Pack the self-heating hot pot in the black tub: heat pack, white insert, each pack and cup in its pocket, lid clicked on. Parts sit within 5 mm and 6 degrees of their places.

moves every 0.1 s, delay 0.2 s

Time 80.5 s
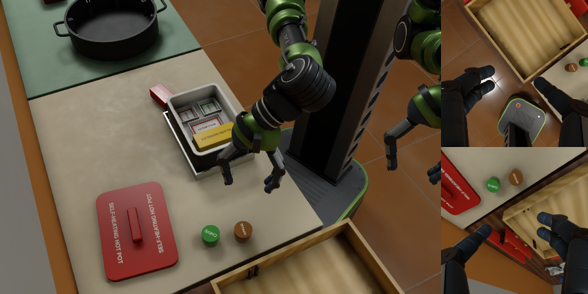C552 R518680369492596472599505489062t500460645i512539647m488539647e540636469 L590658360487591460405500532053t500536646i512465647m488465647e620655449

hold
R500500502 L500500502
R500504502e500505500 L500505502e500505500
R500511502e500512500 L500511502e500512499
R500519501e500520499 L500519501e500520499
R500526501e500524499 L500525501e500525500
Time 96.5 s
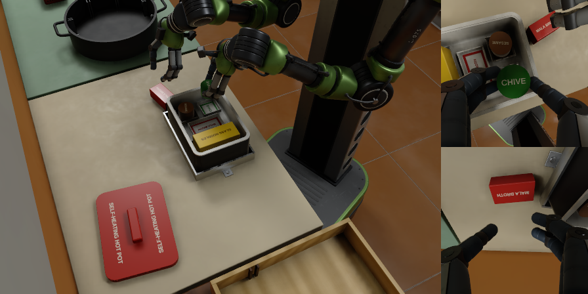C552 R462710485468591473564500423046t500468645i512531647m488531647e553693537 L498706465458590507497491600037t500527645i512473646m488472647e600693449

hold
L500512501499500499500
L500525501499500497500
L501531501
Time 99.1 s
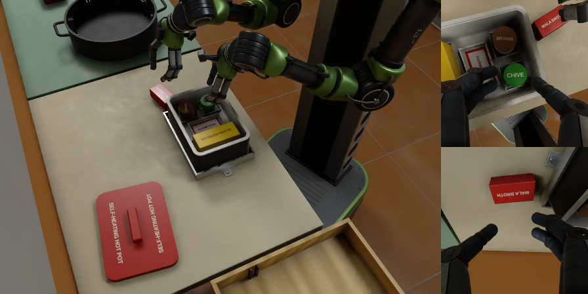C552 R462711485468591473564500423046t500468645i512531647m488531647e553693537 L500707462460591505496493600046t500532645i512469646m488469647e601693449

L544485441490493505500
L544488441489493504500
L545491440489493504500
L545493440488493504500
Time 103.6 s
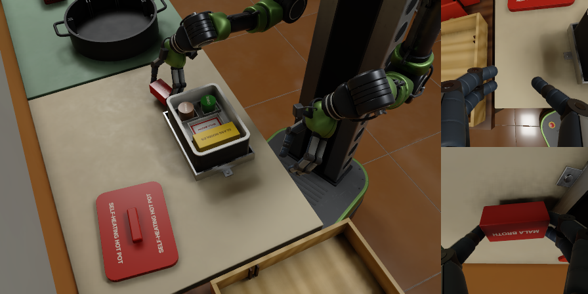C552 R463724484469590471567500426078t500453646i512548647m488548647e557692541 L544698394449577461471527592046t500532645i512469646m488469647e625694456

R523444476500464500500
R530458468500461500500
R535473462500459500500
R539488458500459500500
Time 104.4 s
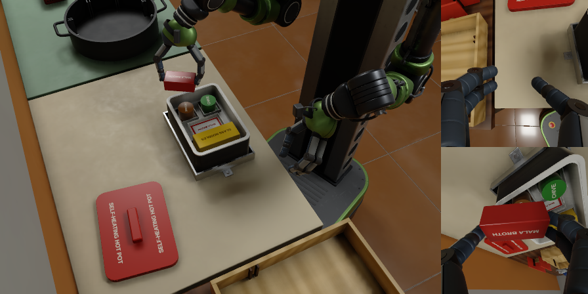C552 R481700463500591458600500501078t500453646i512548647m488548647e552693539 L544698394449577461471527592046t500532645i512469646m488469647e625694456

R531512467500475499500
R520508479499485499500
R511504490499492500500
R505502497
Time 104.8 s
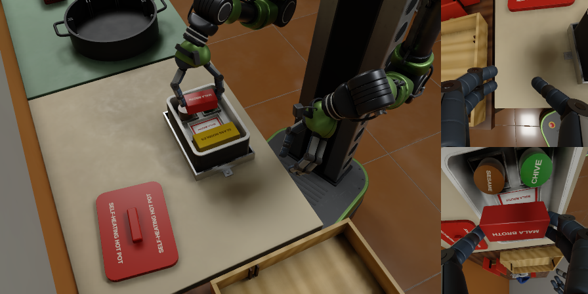C552 R493705450514591461594500534078t500453646i512548647m488548647e549694538 L544698394449577461471527592046t500532645i512469646m488469647e625694456

L501499501
hold
hold
R501513500502500500500
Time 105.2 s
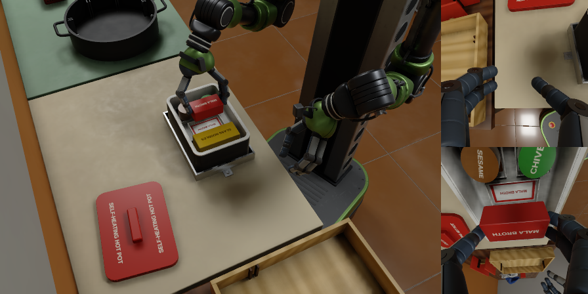C552 R495706447517591461591500541078t500453646i512548647m488548647e548694538 L544698394449577461471527592046t500532645i512469646m488469647e625694456

R501526499504500501500
R502531500
R501528500
R501521501
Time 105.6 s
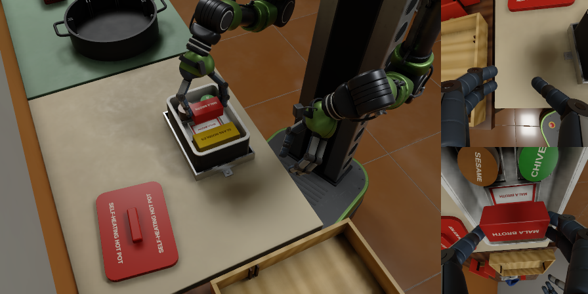C552 R495711447517592464591499541078t500453646i512548647m488548647e549693539 L544698394449577461471527592046t500532645i512469646m488469647e625694456

R501517501
R501512501
R501509501
hold
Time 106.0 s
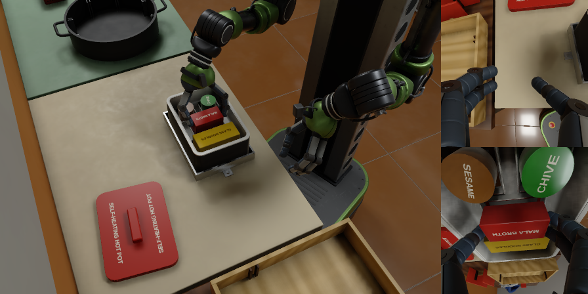C552 R495718447517592465591499541078t500453646i512548647m488548647e550693541 L544698394449577461471527592046t500532645i512469646m488469647e625694456

hold
hold
Rt500509500i500493500m500492500
Rt500503500i500498500m500497500
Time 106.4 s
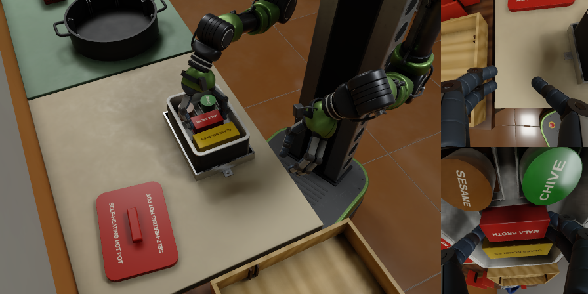C552 R495721447517592465591499541078t500453646i512548647m488548647e550693542 L544698394449577461471527592046t500532645i512469646m488469647e625694456

R500498501t500499500i500501500m500501500
Rt500498500i500502500m500502500
R500493500t500497500i500503500m500503500
R501487500t500497500i500504500m500504500
R501476500t500497500i500503500m500503500
R500468499t500497500i500501500m500501500
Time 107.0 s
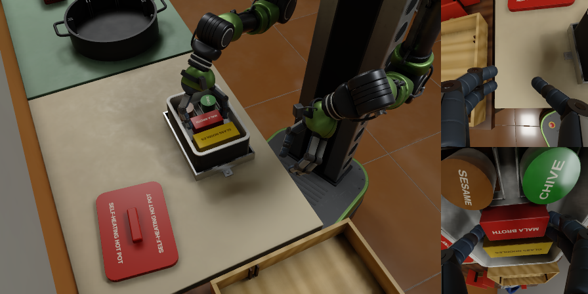C552 R495719447517592465591499541084t500450646i512551647m488551647e550693541 L544698394449577461471527592046t500532645i512469646m488469647e625694456

R493467488501501501500
R485473473502502501500
R476482456503503501500t500499500
R469489444504504502500
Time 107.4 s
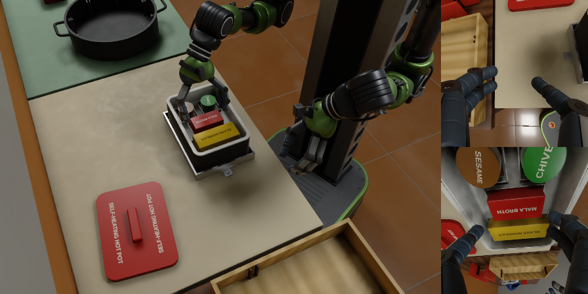C552 R494710445516592465592500540089t500447646i512553647m488553647e547694538 L544697394449577461471527592046t500532645i512469646m488469647e625694456

R465496437504504502500
R463500434504504502500
R463503434504504502500
R463506434504504503500
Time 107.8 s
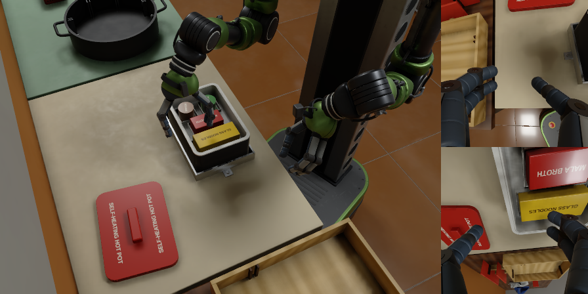C552 R483707426513594469593499536089t500447646i512553647m488553647e534694518 L544698394449577461471527592046t500532645i512469646m488469647e625694456

R463509434504504503500
R464513435504504503500
R464516435503504502500
R464518437503504502500
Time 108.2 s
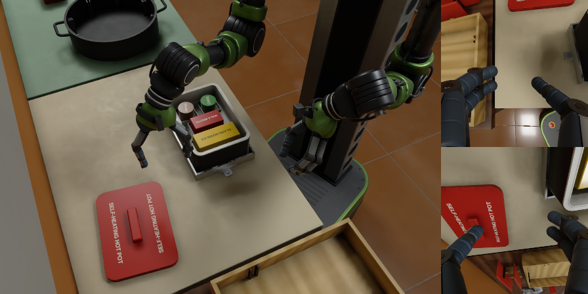C552 R469709404510596474595499532089t500447646i512553647m488553647e522688497 L544698394449577461471527592046t500532645i512469646m488469647e625694457

R467520442503503502500
R472521450502503502500
R479518463501502502500
R486513476
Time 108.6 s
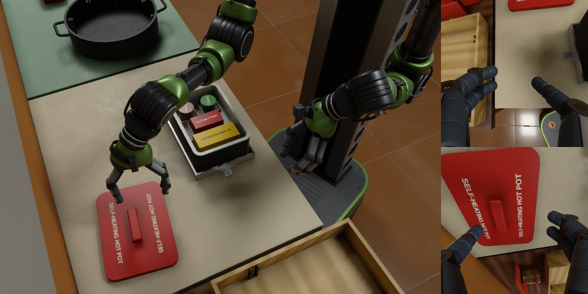C552 R456716383508597478596499528089t500447646i512553647m488553647e512676477 L544698394449577461471527592046t500532645i512469646m488469647e625694457

hold
R498503496
R500501500
hold
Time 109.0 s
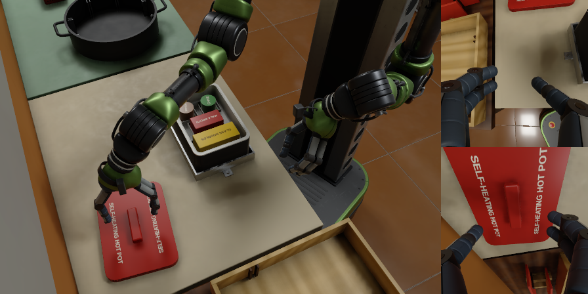C552 R451720375506598479596500527089t500447646i512553647m488553647e507667468 L544698394449577461471527592046t500532645i512469646m488469647e625694457

hold
hold
hold
R500499502
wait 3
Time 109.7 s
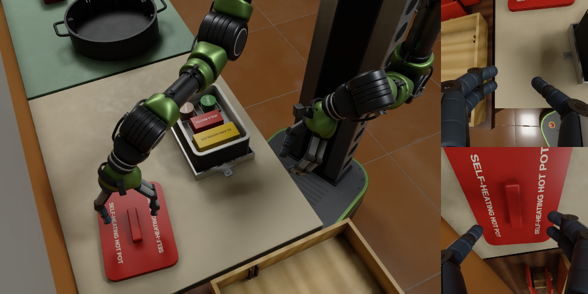C552 R451720375506597478596500527089t500447646i512553647m488553647e507667467 L544698394449577461471527592046t500532645i512469646m488469647e625694457

R501508501t500504500i500497500m500496500
R502517501t500512500i500489500m500488500
R502524501
R502526501t500511500i500489500m500488500
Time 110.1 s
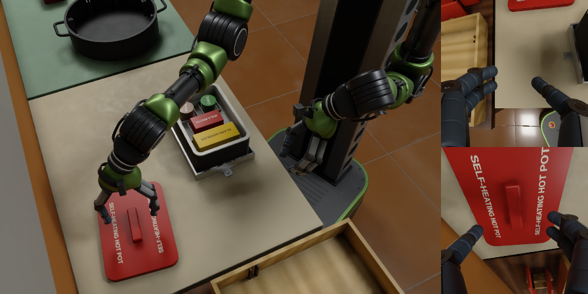C552 R451722375506597478596500527086t500448646i512552647m488551647e507667468 L544698394449577461471527592046t500532645i512469646m488469647e625694457

R501523501t500512500i500489500m500488500
R501519501500500500500t500512500i500488500m500488500
R500512501t500501500i500497500m500499500
Rt500505499i500495499m500495499
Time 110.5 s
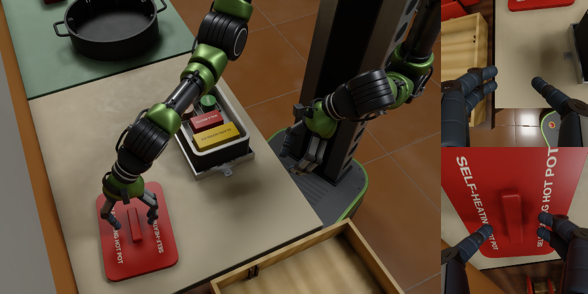C552 R452731375506597478596500527054t500465646i512536647m488535647e507666467 L544698394449577461471527592046t500532645i512469646m488469647e625694457

Rt500503500i500496500m500496500
Rt500506499i500496499m500496499
Rt500510498i500491499m500493499
Rt500516495i500486497m500488497
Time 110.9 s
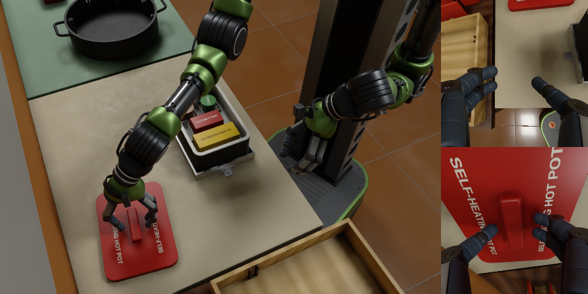C552 R452732375506597479596500527045t500469645i512533647m488530646e507666467 L544698394449577461471527592046t500532645i512469646m488469647e625694457

Rt500512497i500489498m500490498
Rt500512497i500490498m500490498
R501494501t500509498i500491499m500491499
R501485501t500504500i500496500m500495500
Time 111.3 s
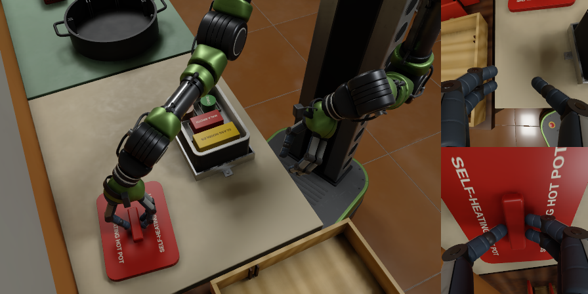C552 R452733375506597479596500527022t500482642i512521644m488521644e507666467 L544698394449577461471527592046t500532645i512469646m488469647e625694457

R503473505t500504500i500495500m500494500
R507460512500499500500t500505499i500495499m500494499
R514452525500498500500t500507498i500494499m500493498
R522446538500497500500t500509497i500493498m500492498
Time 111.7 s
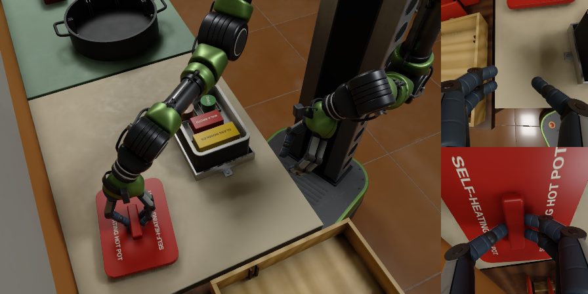C552 R452727375506597478596500527020t500482643i512520645m488520646e507667468 L544698394449577461471527592046t500532645i512469646m488469647e625694457

R529448550500496500500t500510496i500492498m500491497
R534453559500496500500t500511496i500491497m500490497
R537462565501496499500t500512496i500490497m500489497
R539470568501496499500
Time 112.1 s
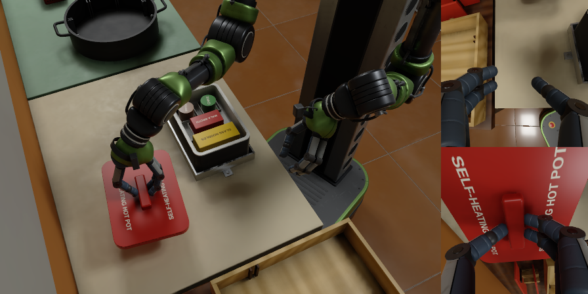C552 R461708390506597478595501530019t500483643i512520645m488519646e515679481 L544698394449577461471527592046t500532645i512469646m488469647e625694457

R541478570501495499500t500511496
R542485572501495500500
R542493573501495500500
R542499574501496499500
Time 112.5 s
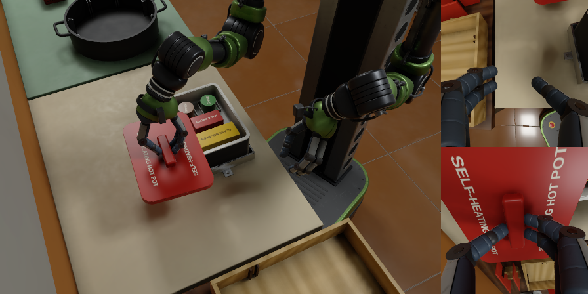C552 R475700413507597478594501535019t500483643i512520645m488519646e524689497 L544698394449577461471527592046t500532645i512469646m488469647e625694457

R540506571501496499500
R538512566
R531515554501497499500
R523514539
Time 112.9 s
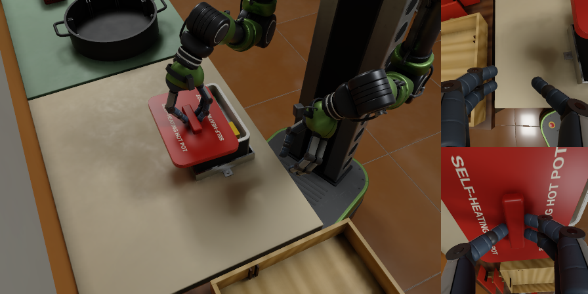C552 R488700434508597479592501539019t500483643i512520645m488519646e532693513 L544698394449577461471527592046t500532645i512469646m488469647e625694457

R513510523
R507505512
hold
R501500502
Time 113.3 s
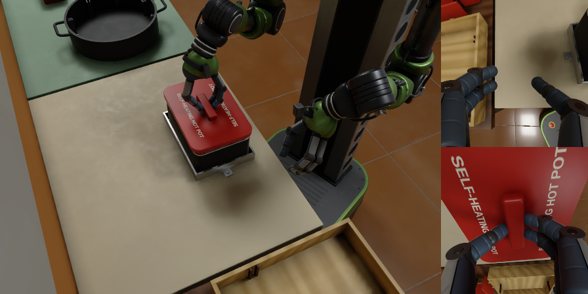C552 R496705446509597480591500541019t500483643i512520645m488519646e541695529 L544698394449577461471527592046t500532645i512469646m488469647e625694456

hold
hold
R499503500499499499500
R498508499499499498500
R498512500499499497500
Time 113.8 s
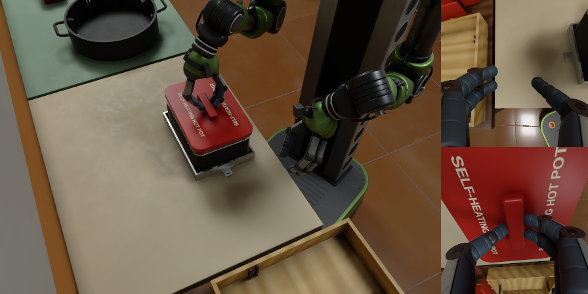C552 R496705447509598480591500541019t500483643i512520645m488519646e542695530 L544698394449577461471527592046t500532645i512469646m488469647e625694456

R499513500499499498500
R500512501t500506498i500494498m500492497
R501512501
R501511501
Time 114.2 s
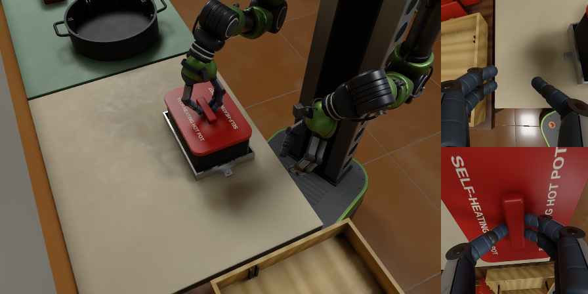C552 R495710446513597479591497542019t500483643i512520645m488519646e543695532 L544698394449577461471527592046t500532645i512469646m488469647e625694456

R501512501t500507498i500494499m500493498
R500513501
R500516501t500508498i500493499m500491498
R500516501t500510497i500491498
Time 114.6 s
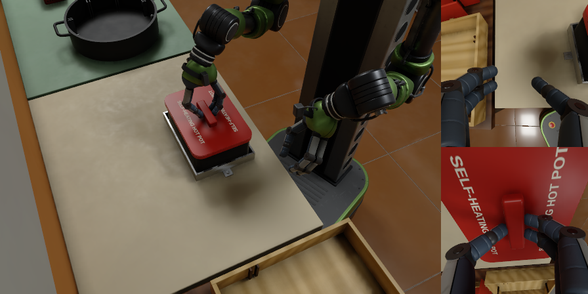C552 R495712446512597478591498542019t500483643i512520645m488519646e543694533 L545697395449577461471527592046t500532645i512469646m488469647e625694456

R500516501501500500500t500511496i500490498m500490497
hold
hold
hold
R500509501
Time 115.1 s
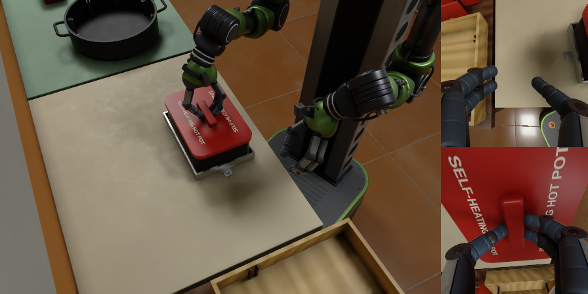C552 R495712446512597478591498542019t500483643i512520644m488519645e543694533 L545697395449577461471527592046t500532645i512469646m488469647e625694457

R500505501
R500501501
R500498501
R500497501
R500497501
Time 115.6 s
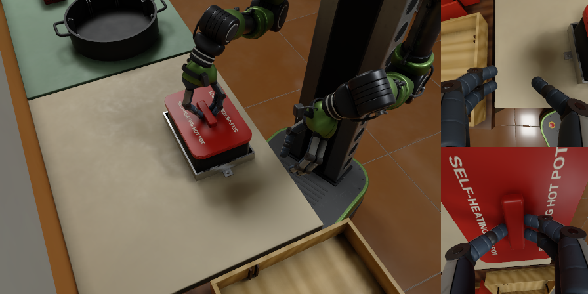C552 R495712446512597479591497542019t500483643i512519645m488519645e543695533 L544698394449577461471527592046t500532645i512469646m488469647e625695456

R500497501
Rt500510497i500491498m500491497
Rt500511496i500490497m500489497
hold
Rt500513496i500489497
Rt500513495m500489496
Rt500507498i500495498m500494498
R501497501t500500499i500500499m500500499
R501494501t500498500i500502500m500502500
